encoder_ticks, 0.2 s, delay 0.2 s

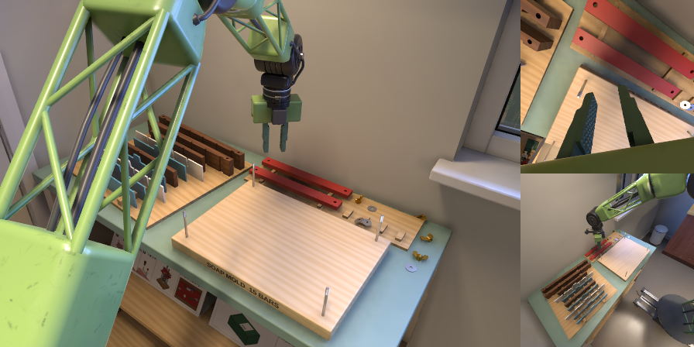R joints 2 43 82 0 56 -27, 966 -36 131, 0 -1 -100, 43 -90 0, 31. Torso joints 602. Base. Camera 121 -242 632, 80 23 -55, 29 -96 3
2073,2536,2978,2044,2681,1738,31,602,0,0,2048

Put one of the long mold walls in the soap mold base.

2007,2572,2920,2046,2698,1650,31,602,0,0,2048
